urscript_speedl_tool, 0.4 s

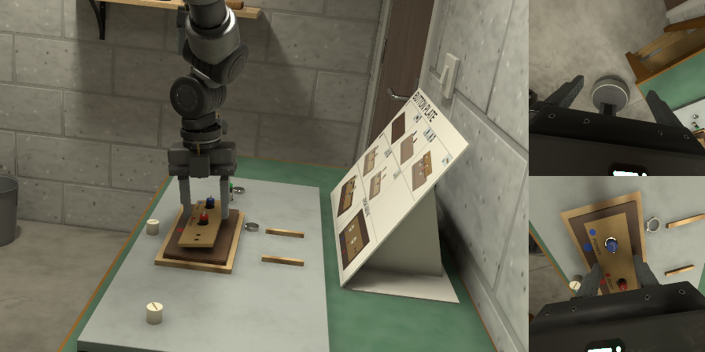R -56 438 1013, 14 99 -1, 99 -14 -7, 55. L -161 278 1679, 0 100 0, 65 0 -76, 110. Base. Camera 498, 4 34 94, 99 -11 0

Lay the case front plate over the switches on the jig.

speedl(in_tool([0.000, 0.000, 0.013, 0.24, 0.01, 0.00]), a=5) # right
rq_move(141) # right
speedl(in_tool([0.000, 0.000, 0.000, 0.00, 0.00, 0.00]), a=5) # left
rq_move(0) # left
set_base([0.000, 0.000, 0.000])
